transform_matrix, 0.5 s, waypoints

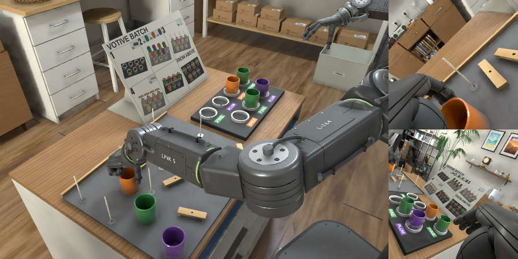R 520 -256 187, -3 44 -90, 59 73 34, 81, tips 13 -10 103, 18 89 104, 3 90 105, -11 90 102, -24 88 86. L 433 612 56, 0 0 -100, -93 -36 0, 50, tips 12 -5 105, 20 -68 106, 5 -67 106, -8 -34 55, -18 -33 50. Base. Camera -129 807 662, 63 -46 -62, -59 -81 1
right matrix: -0.806 0.591 -0.031 0.520 0.520 0.732 0.440 -0.256 0.283 0.339 -0.897 0.187; gripper: 0.081; thumb: 0.013 -0.010 0.103; index: 0.018 0.089 0.104; middle: 0.003 0.090 0.105; ring: -0.011 0.090 0.102; little: -0.024 0.088 0.086
left matrix: 0.358 -0.934 0.001 0.433 -0.934 -0.358 0.002 0.612 -0.001 -0.001 -1.000 0.056; gripper: 0.050; thumb: 0.012 -0.005 0.105; index: 0.020 -0.068 0.106; middle: 0.005 -0.067 0.106; ring: -0.008 -0.034 0.055; little: -0.018 -0.033 0.050
base: 0.000 0.000 0.000

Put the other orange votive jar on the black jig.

right matrix: -0.806 0.591 -0.031 0.520 0.519 0.732 0.441 -0.256 0.283 0.339 -0.897 0.187
left matrix: 0.358 -0.934 0.001 0.433 -0.934 -0.358 0.001 0.612 -0.001 -0.001 -1.000 0.060; gripper: 0.032; thumb: 0.013 -0.016 0.104; index: 0.020 -0.061 0.105; middle: 0.005 -0.060 0.104; ring: -0.008 -0.034 0.053; little: -0.018 -0.033 0.049
